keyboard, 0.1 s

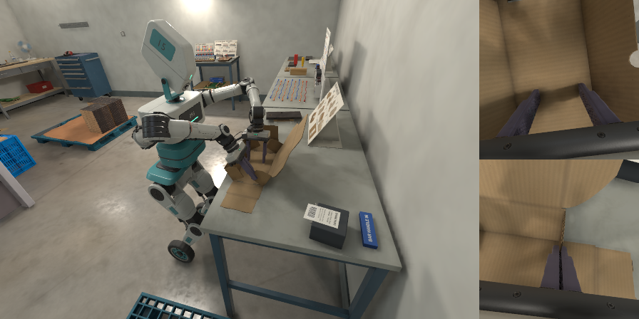R 30 646 795, 53 82 -19, -34 0 -94, 2. L 48 683 986, -6 98 -17, -94 0 35, 75. Base. Camera 699, -4 57 82, 100 6 0

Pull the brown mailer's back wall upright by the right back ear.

R> a3 f7 w1 L> x1
